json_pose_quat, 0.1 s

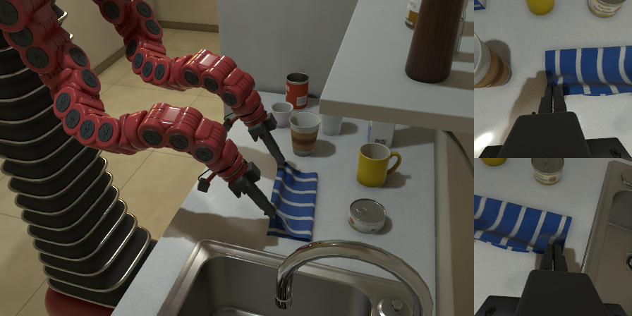R 723 -230 970, 54 14 -83, 26 -96 0, 2. L 695 -27 970, 46 8 -88, 16 -99 0, 2. Camera 931 -994 1703, -28 76 -59, 95 32 -4
{"right": {"position": [0.723, -0.230, 0.970], "rotation": [0.037, -0.948, -0.128, -0.289], "gripper": 0.002}, "left": {"position": [0.695, -0.027, 0.970], "rotation": [0.020, -0.967, -0.079, -0.240], "gripper": 0.002}}

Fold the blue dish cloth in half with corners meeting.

{"right": {"position": [0.722, -0.231, 0.970], "gripper": 0.001}, "left": {"position": [0.694, -0.027, 0.971], "rotation": [0.021, -0.967, -0.079, -0.241]}}
